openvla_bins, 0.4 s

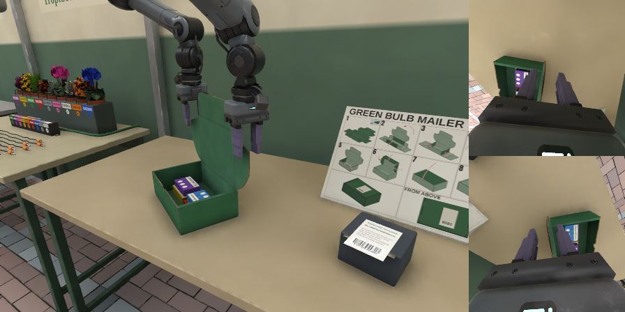R 31 -15 696, 3 93 37, -88 20 -44, 40. L -137 -122 980, 3 93 37, 88 -20 44, 40. Base. Camera 458, -3 -93 -37

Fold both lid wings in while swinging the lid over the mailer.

128 129 129 128 128 128 0 128 129 128 128 128 128 0 128 128 128
